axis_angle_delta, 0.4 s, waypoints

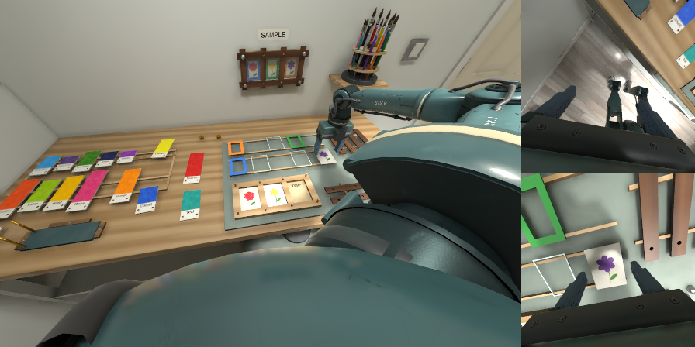R 327 -591 908, 0 1 -100, -50 -87 -1, 78. L 332 251 1129, 0 0 -100, 0 -100 0, 110. Base. Head -40 48. Camera 90 -51 1356, 51 -43 -74, -64 -77 0

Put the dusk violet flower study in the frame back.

right position: -0.1 0.2 -1.8; rotation: -0.69 -0.45 -0.57 0.7
left position: 0.0 0.0 0.0
base: 0.0 0.0 0.0
head: 0.1 -0.1
